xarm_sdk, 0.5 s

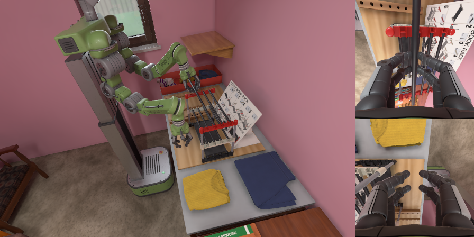R 359 -465 240, 0 0 -100, -100 -3 0, 18, tips 19 -17 147, 18 17 147, -18 17 146, -18 -17 146. L 508 -174 380, 28 -7 -96, 96 4 28, 6, tips 18 10 146, 18 -12 146, -18 -12 146, -18 10 146. Base. Camera 323 -1078 952, 4 75 -66, 98 -17 -13
right.set_servo_cartesian([359.1, -465.4, 240.3, 180.0, -0.2, -88.3])
right.set_gripper_position(122)
right.move_thumb(18.8, -17.0, 146.6)
right.move_index(18.4, 17.1, 146.7)
right.move_middle(-18.4, 16.7, 146.2)
right.move_ring(-18.4, -16.6, 146.2)
left.set_servo_cartesian([508.2, -174.4, 379.9, 163.8, 4.5, 90.9])
left.set_gripper_position(40)
left.move_thumb(18.3, 10.4, 145.8)
left.move_index(18.4, -11.6, 146.1)
left.move_middle(-18.4, -12.0, 145.7)
left.move_ring(-18.4, 10.1, 145.8)
base.move(0.0, 0.0, 0.0)

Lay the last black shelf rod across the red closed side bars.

right.set_servo_cartesian([359.3, -465.7, 240.1, 180.0, -0.2, -88.3])
right.set_gripper_position(124)
right.move_thumb(18.8, -17.2, 146.6)
right.move_index(18.4, 16.8, 146.4)
right.move_middle(-18.4, 16.3, 146.4)
right.move_ring(-18.4, -16.8, 146.2)
left.set_servo_cartesian([494.8, -282.3, 358.3, 168.7, -2.3, 92.2])
left.set_gripper_position(0)
left.move_thumb(18.3, -2.3, 139.7)
left.move_index(18.4, 8.1, 136.8)
left.move_middle(-18.4, 6.7, 136.7)
left.move_ring(-18.4, -8.7, 136.8)
base.move(-0.1, 0.0, 0.0)
